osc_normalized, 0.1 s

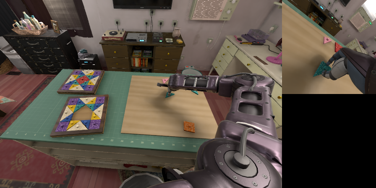R 466 -435 883, -1 0 -100, 68 -74 -1, 10, tips 13 22 105, 13 54 106, 5 36 62, -8 33 55, -18 33 50. Base. Head -28 48. Camera 115 -35 1418, 59 -31 -74, -47 -88 0

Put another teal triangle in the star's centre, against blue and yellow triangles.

[0.000, 0.000, 0.000, 0.000, 0.000, 0.000, 0.93, 0.000, 0.007, 0.000, 0.000, 0.000, 0.000, 0.000, 0.000, 0.000, 0.000, 0.000, 0.000, 0.000, 0.000, 0.000, 0.000, 0.000, 0.000, 0.000, 0.000]
